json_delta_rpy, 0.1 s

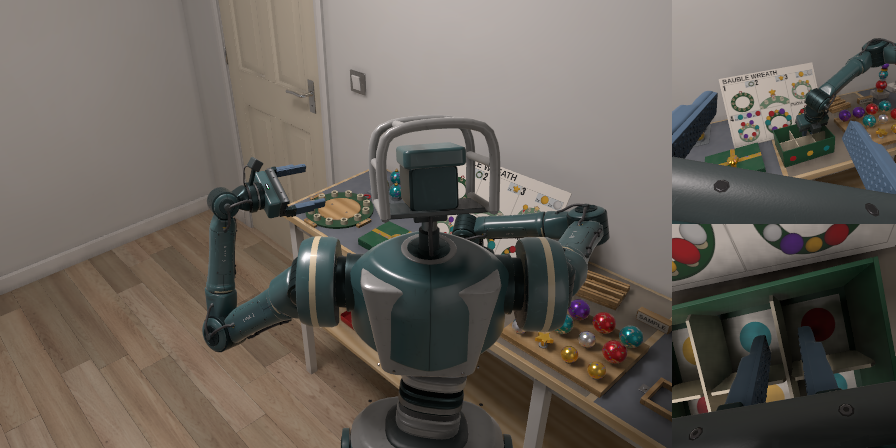R 503 -169 870, 29 -26 -92, -67 -74 0, 26. L 324 264 1253, 51 -86 -7, -83 -46 -32, 110. Base. Camera -902 45 1915, 84 11 -53, 10 -99 -6

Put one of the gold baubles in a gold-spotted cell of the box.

{"right": {"position": {"x": 0.5, "y": 0.2, "z": 16.6}}}
